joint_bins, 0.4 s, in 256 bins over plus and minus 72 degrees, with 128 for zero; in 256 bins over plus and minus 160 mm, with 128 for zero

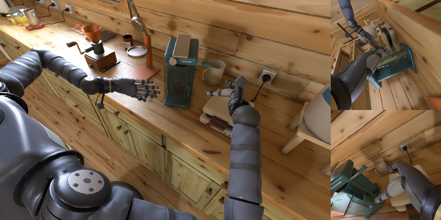R joints 44 61 -32 98 82 -38 63, 639 -270 204, 31 85 -42, 94 -34 0, 96, tips 15 -9 124, 21 104 125, 4 103 126, -12 104 122, -28 103 103. L joints 79 46 -96 134 -2 -53 6, 521 45 146, 96 4 -29, -4 100 0, 30, tips 56 -104 74, 27 -143 97, 5 -154 102, -17 -145 97, -40 -125 83. Torso joints 704. Camera 116 -396 630, 53 40 -75, 60 -80 0

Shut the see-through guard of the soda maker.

done
